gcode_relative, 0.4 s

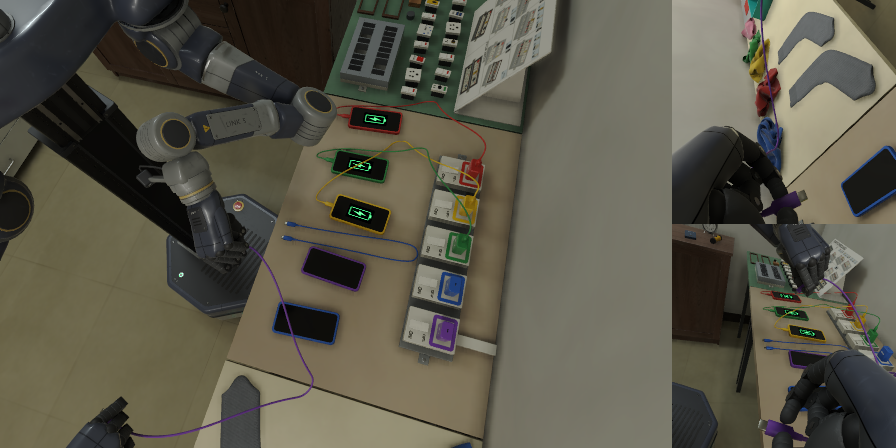R 411 -362 271, -35 19 -92, 12 98 16, 1, tips 17 35 106, 19 58 107, 7 46 62, -10 43 55, -22 42 51. L 412 -30 271, 45 23 -86, -49 87 -2, 1, tips 19 -35 106, 19 -56 108, 7 -46 63, -11 -44 55, -22 -42 50. Base. Camera 684 -85 920, -23 28 -93, 82 56 -4

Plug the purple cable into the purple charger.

T1 G91 G1 X-0.1 Y0.4 Z0.1 A0.0 B0.0 C0.0 S0.0
T2 G91 G1 X-0.1 Y0.4 Z0.4 A0.0 B0.0 C0.0 S0.0
M100 (base) -31.4 100.5 -13.7
